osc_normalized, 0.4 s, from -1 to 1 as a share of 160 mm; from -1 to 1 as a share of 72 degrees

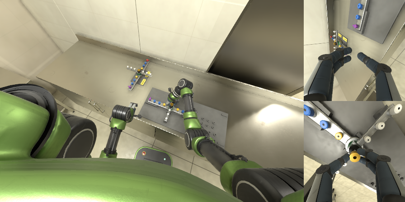R 537 -41 121, 2 -4 -100, 61 -79 4, 16, tips 0 -18 145, 12 15 146, -12 16 146. L 394 220 212, 77 0 -64, -64 0 -77, 13, tips 0 16 145, 12 -14 146, -12 -14 146. Base. Camera 96 17 941, 46 12 -88, 24 -97 0

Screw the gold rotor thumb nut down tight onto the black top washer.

[0.002, -0.007, -0.017, -0.007, -0.001, 0.000, 0.98, 0.000, 0.000, 0.000, 0.000, 0.000, 0.000, 0.000, 0.000, 0.000, 0.000, 0.000, 0.000, 0.000, 0.000, 0.000, 0.79, 0.000, 0.000, 0.000, 0.000, 0.000, 0.000, 0.000, 0.000, 0.000, 0.000, 0.000, 0.000]
